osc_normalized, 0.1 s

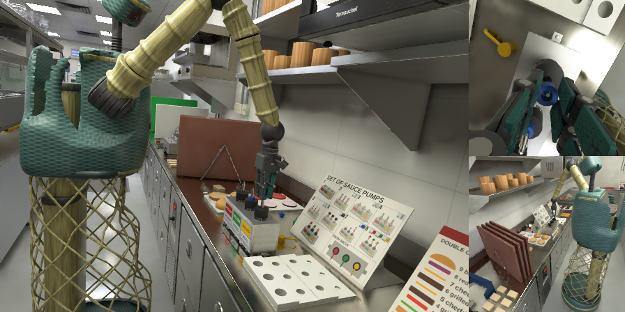R 631 -380 212, 0 0 -100, -98 -22 0, 21. Base. Camera 241 -1396 544, 24 95 -19, 97 -23 11

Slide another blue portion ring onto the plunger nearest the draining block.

[-0.007, -0.004, -0.003, 0.000, 0.000, 0.000, 0.79, 0.000, 0.000, 0.000]
